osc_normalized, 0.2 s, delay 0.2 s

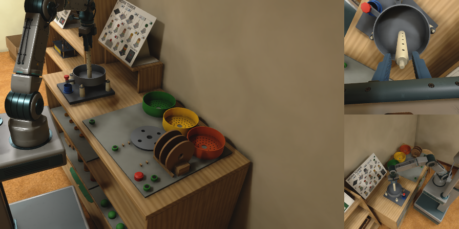R 433 432 267, 0 0 -100, 65 76 0, 38. Camera 21 -1099 942, 45 69 -57, 87 -48 11

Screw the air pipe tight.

[0.001, 0.000, 0.006, -0.001, 0.001, 0.638, 0.32]
